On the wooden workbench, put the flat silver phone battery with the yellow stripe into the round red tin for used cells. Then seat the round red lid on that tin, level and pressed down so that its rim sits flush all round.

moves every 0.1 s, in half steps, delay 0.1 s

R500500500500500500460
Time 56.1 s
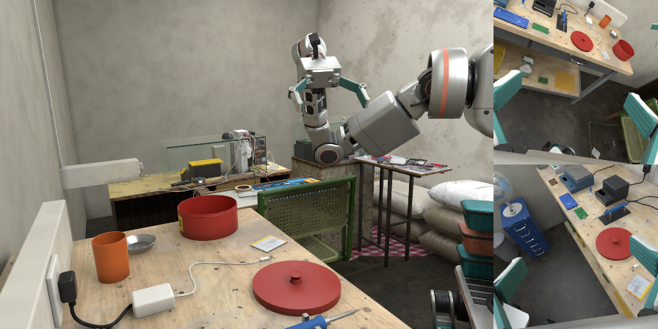C513 R551513455506553416400501494144e568555541 L674510399413550496477468592144e795520367

R492514501501506498460
R479536497504516498460
R463562497508526496460
R449582496511534496473
R440596496514540496500
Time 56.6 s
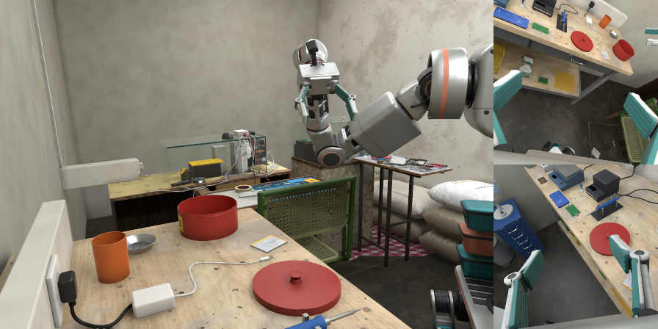C513 R546522455497556417400502506077e571559542 L674510399413550496477468592144e795520367

R437602497514544496500e542542512
R437604497515546495500e540540508
R437604497515546495500e537528518
R437604497515546495500e529506537
R436604498514546496500e520484554
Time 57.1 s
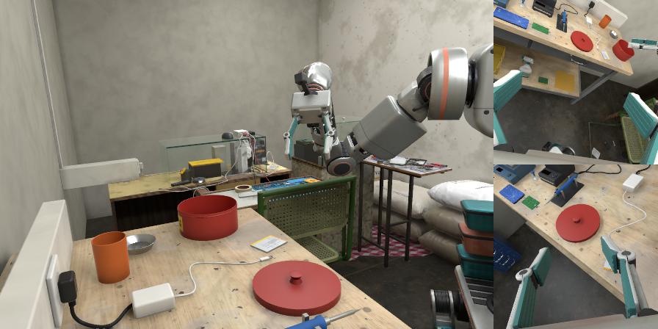C513 R532543454474565428407504537077e579565546 L674510399413550496477468592144e795520367

R438604499514544496500e509468560
R438602499514544496500e497454556
R440600499514544496500e484446544
R442594498513542498500e474442530
R452582498511536496500e470444519
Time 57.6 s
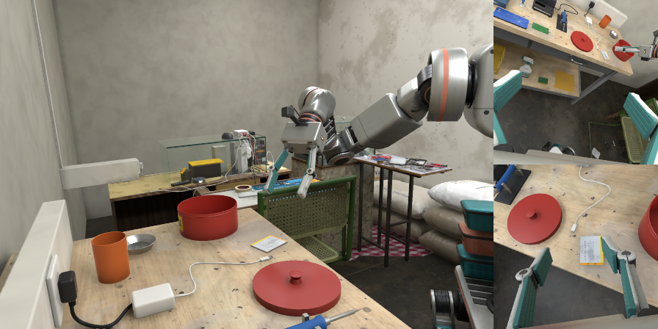C513 R520564453457573446423502564077e578556556 L674510399413550495477468592144e795520367

R462564499508528496500e472456508
R474542499504518498500e480472502
Re490488499
hold
hold
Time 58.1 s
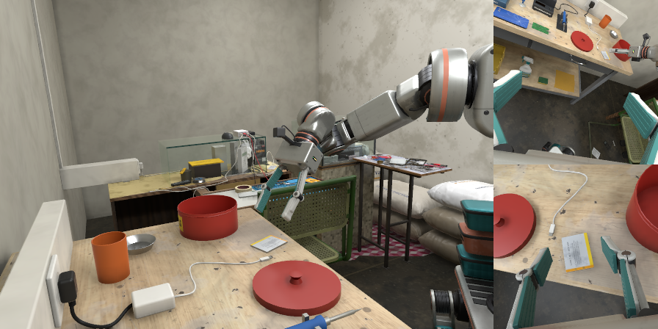C513 R514573453451575455433500574077e575551557 L674510399413550495477468592144e795520367

hold
R493522489e492486501
R486546480e488486495
R481568473
R481576473500498500500
R486566480
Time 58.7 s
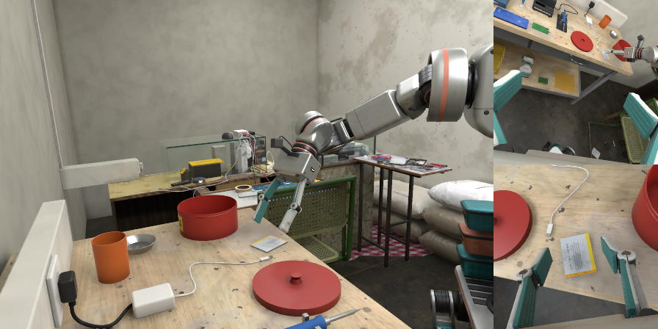C513 R512582449452575455432500574077e573550556 L674510399413550495477468592144e795520367

R492552488
R497530495
hold
R500504500
hold
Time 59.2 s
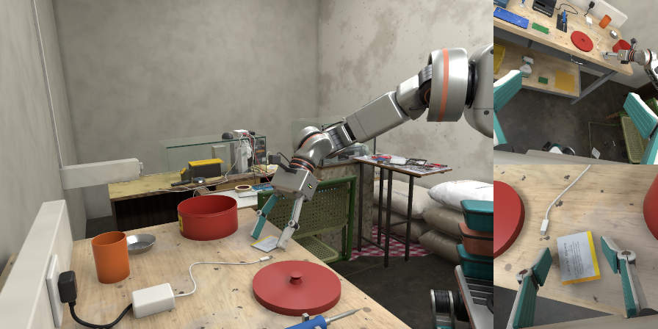C513 R511589448452575455432500573077e574552555 L674510399413549496477468592144e795520367

hold
R500502500500500500490
R500502500500500500490
R500502500501500498490
R500504500501500498468
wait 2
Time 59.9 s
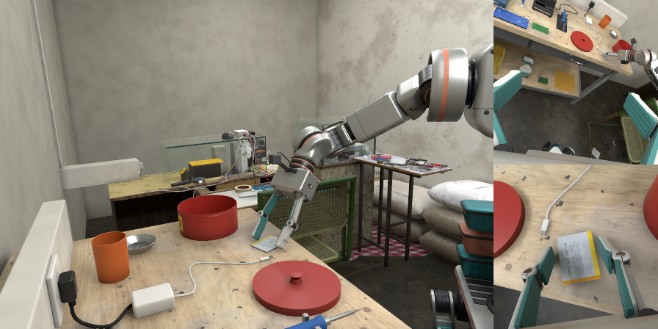C513 R511588448452575455432500573065e574552555 L674510399413549496477468592144e795520367

hold
hold
R495492503
R487470510
R473440519500502500500
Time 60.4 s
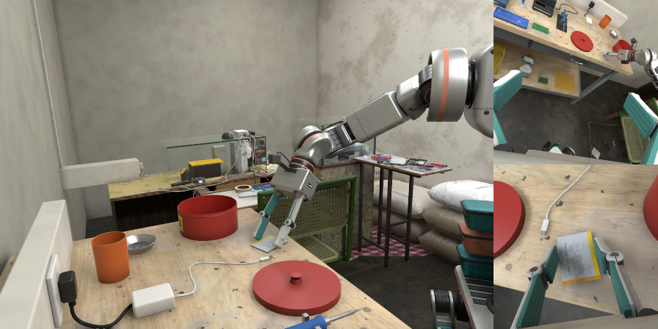C513 R510587448452575455432500573055e573551555 L674510399413550496477468592144e795520367

R462414526
R446406536
R431410544500502500500
R419426555
R411444561500504500500
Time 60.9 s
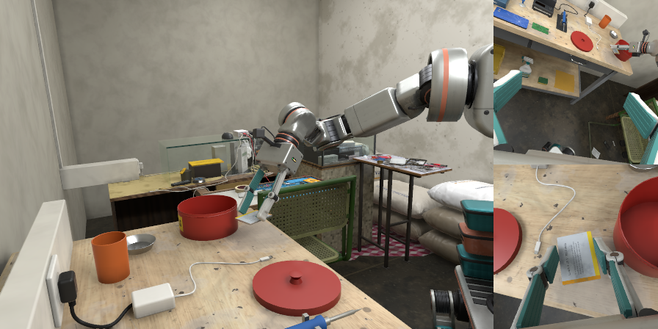C513 R498570456452575455433501574055e570544556 L674510399413549496477468592144e795520367

R405464566
R398480568
R398492568500504503500
R405496566
R418498556500504503500
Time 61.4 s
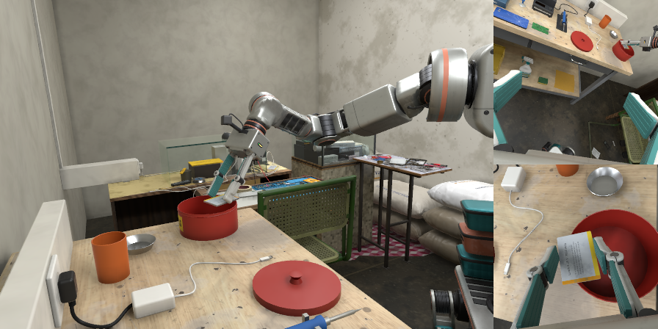C513 R478565470451575456434501575055e567541555 L674510399413549496477468592144e795520367

R437498543
R458500528
R479500516
R492500506500502500500
hold
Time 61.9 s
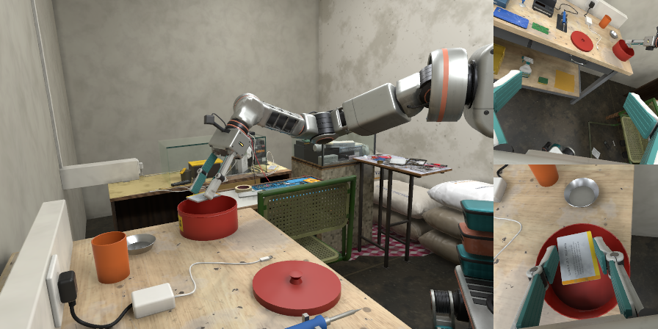C513 R469565476450575457435500576055e566539554 L674510399413550496477468592144e795520367

R500500500
hold
R500504500
R497522497
R494544495
R491568492
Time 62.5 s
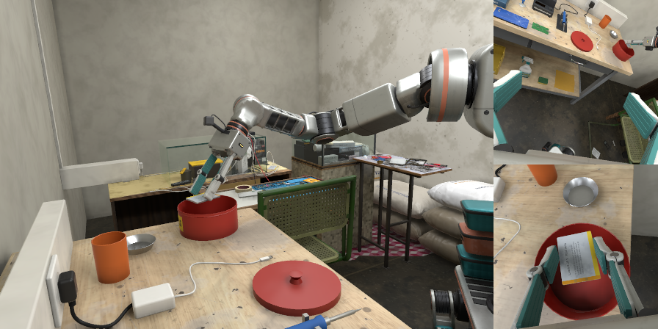C513 R469568475450575457435500576055e566540554 L674510399413549496477468592144e795520367

R491584492
R494586492
R497580495
R498562496
R498546499
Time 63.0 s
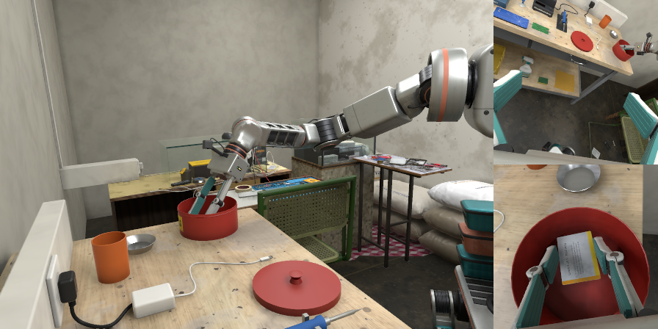C513 R467584474450575457435500576055e568546552 L674510399413550495477468592144e795520367

R500526500
R500512500
hold
hold
hold
R500504500500500500511
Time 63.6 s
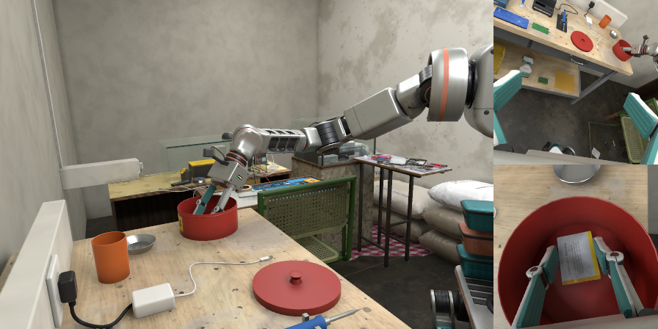C513 R467587474450575457435500576055e568547551 L674510399413549496477468592144e795520367

hold
hold
hold
R500486500
R499454502
R500416500
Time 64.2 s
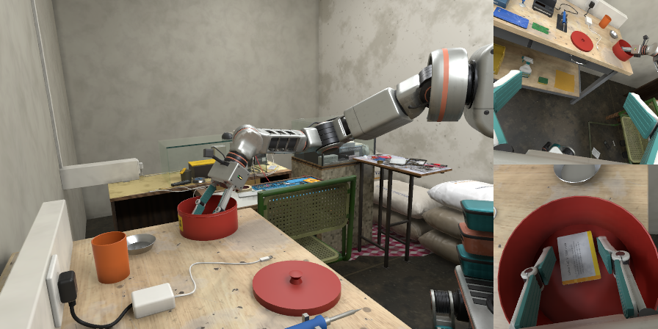C513 R467587474450575457435500576066e568546552 L674510399413550496477468592144e795520367

R503382497
R518382479500496500500
R540402450499490502500
R563440422496486502500e492490494
R580472403495482503500e498508490
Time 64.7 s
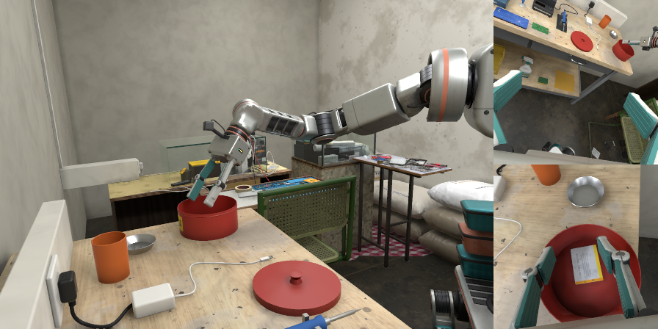C513 R471566469450574455433500574066e565538553 L674510399413549496477468592144e795520367

R588498394495480503500
R592510389493480505500
R592512389493480505500
R593512387492480504500
R593512387492478504500
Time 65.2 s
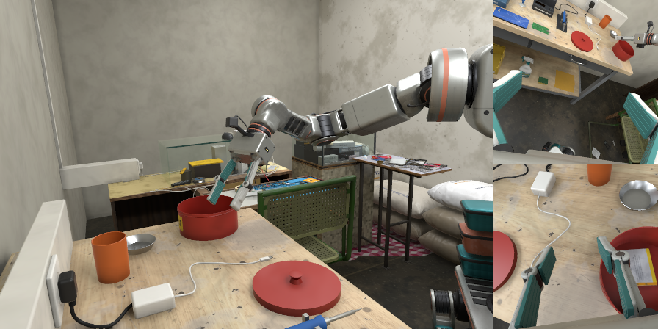C513 R489565447454571446424500565066e564541550 L674510399413550495477468592144e795520367

R593512387492478504500
R593514387493478505500
R593514387493478505500
R593514390493478505500
R589512395492480504500e486514449
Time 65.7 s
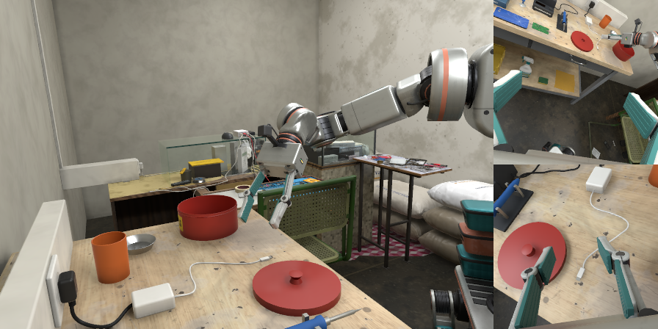C513 R509568424461567437415500553066e561541542 L674510399413550495477468592144e795520367

R578510409492482504500
R562508424493486502500
R541504448496490502500
R522502471
hold
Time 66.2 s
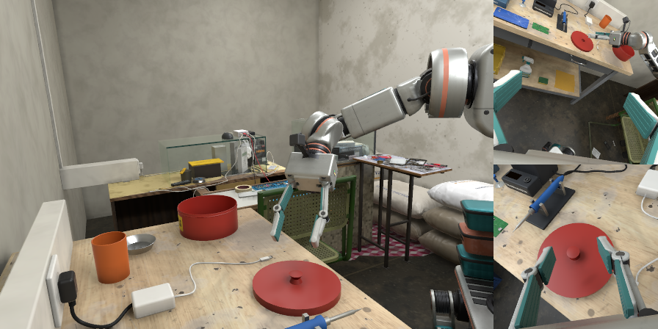C513 R522570408466564431410500544066e559544534 L674510399413550495477468592144e795520367

hold
hold
hold
R493520489
R488540480
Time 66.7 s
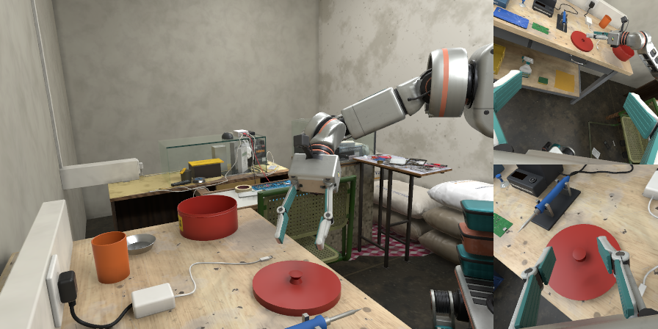C513 R523570406467563430410500543066e559544534 L674510399413549495477468592144e795520367

R485562471
R486568470
R491562479
R495548488
R498528496
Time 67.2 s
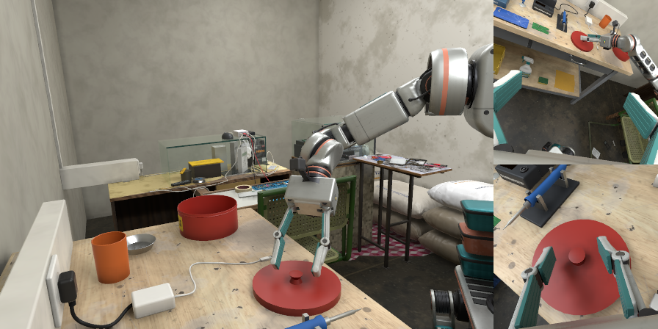C513 R520583402467564430410500543066e562552529 L674510399413550495477468592144e795520367

hold
R500504500
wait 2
R500500500500500500460
R500500500500500500460
R500500500500500500460
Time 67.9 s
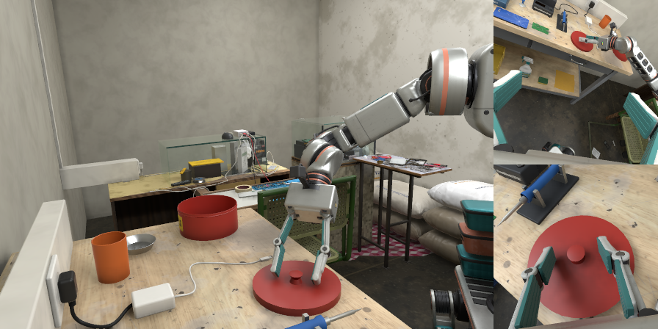C513 R520584401467563430410500543066e562553528 L674510399413550496477468592144e795520367

hold
R500500500500500500460
R500500500500500500475
hold
hold
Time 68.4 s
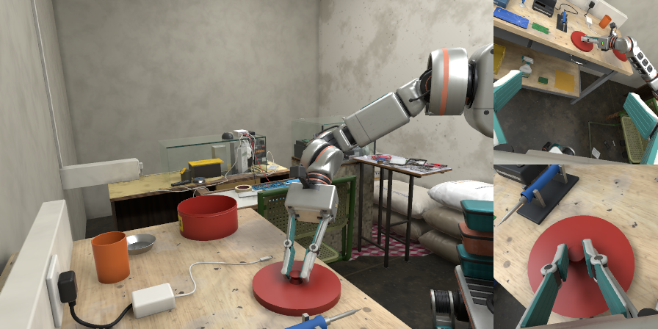C513 R520585401467563430410500543023e562553528 L674510399413550496477468592144e795520367

R494488508
R485468524500504500500
R471442544500508500500
R463424563500512500500
R454416576500516500500
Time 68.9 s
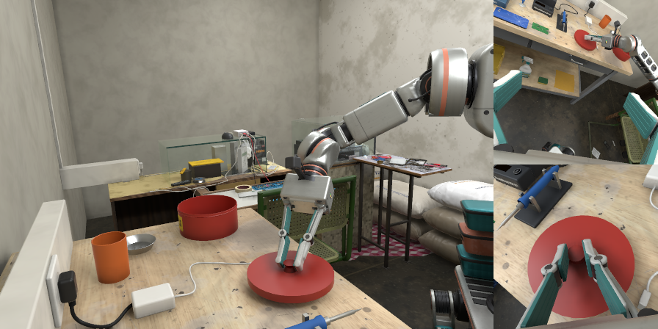C513 R516577407464563431411500547022e560547533 L674510399413549496477468592144e795520367

R447418587500518500500
R442428593500520500500e507470556
R437442599500522500500
R433458606500522500500
R430472611502524501500
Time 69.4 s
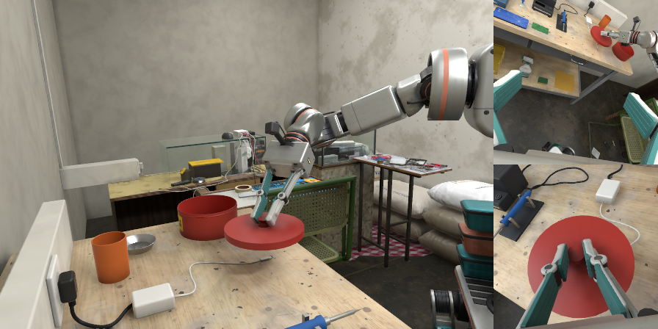C513 R504563426455563436419501558022e562542545 L674510399413549496477468592144e795520367

R429484615502524501500
R427492617503526500500
R429498615501526498500
R430500611501524498500
R441502597502520501500
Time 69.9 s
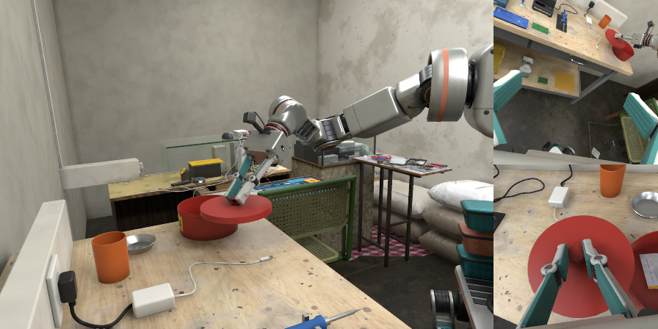C513 R490561450446563445429501571022e569546553 L674510399413549496477468592144e795520367

R454502576502516501500
R470502551502512501500
hold
hold
hold
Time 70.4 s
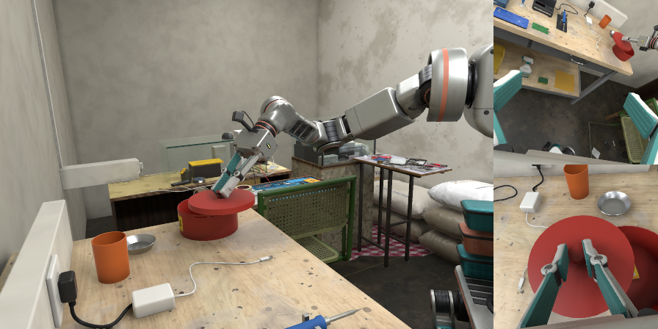C513 R483561460441563450435500576022e571547556 L674510399413550496477468592144e795520367

hold
R500500500
R497500503
R486502522
R472504545
R457506569
R449508582
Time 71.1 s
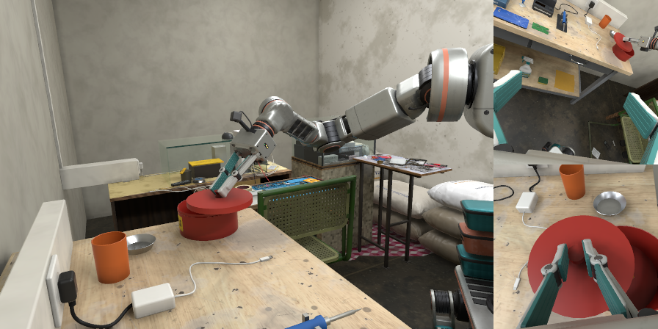C513 R481561464441563450435500576022e572548557 L674510399413549496477468592144e795520367

R451514579
R461524564
R478528539
R487530518
R496530505
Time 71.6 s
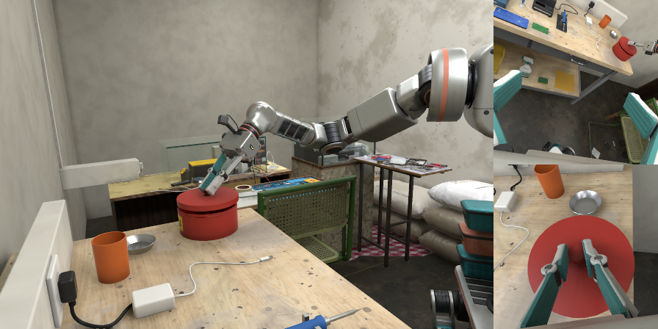C513 R473565477441563450435500576022e575549559 L674510399413550496477468592144e795520367

R500528500
R500518500
hold
hold
hold
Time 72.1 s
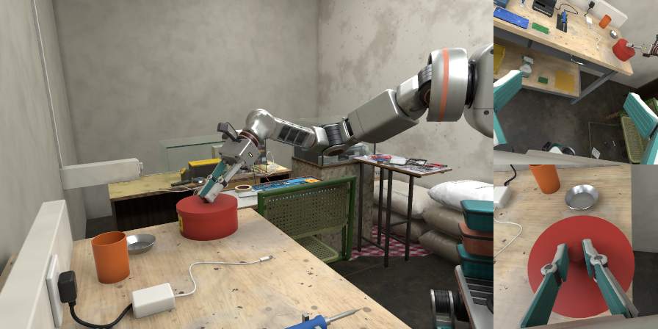C513 R472569478441563450435500576022e576551559 L674510399413550496477468592144e795520367

R500510500
R500518500
R500526500
R500532500
R500532500
hold
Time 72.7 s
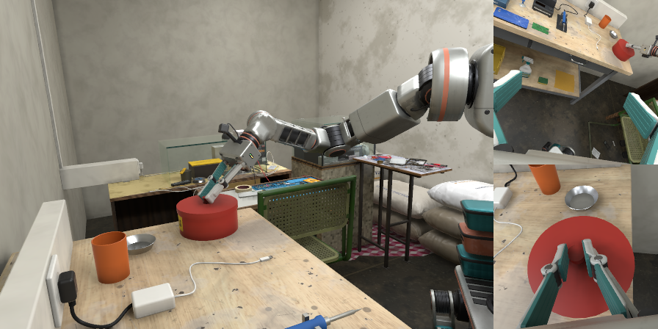C513 R472570478440562449435499576022e577552559 L675510399413549495477468592144e795520367

R500522500
R500514500
R500504500
R500496500
R500494500
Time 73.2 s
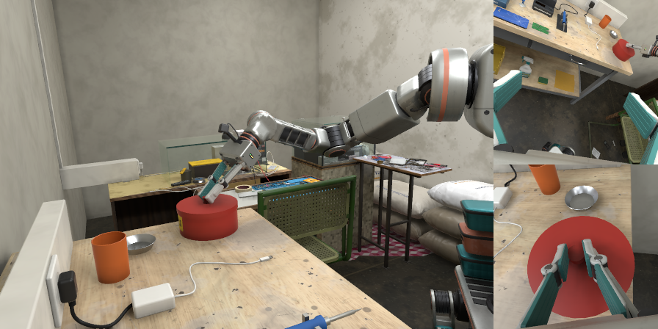C513 R472570478440563450435499576022e577552559 L674510399413550496477468592144e795520367

hold
hold
hold
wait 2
R500500500
R500504500
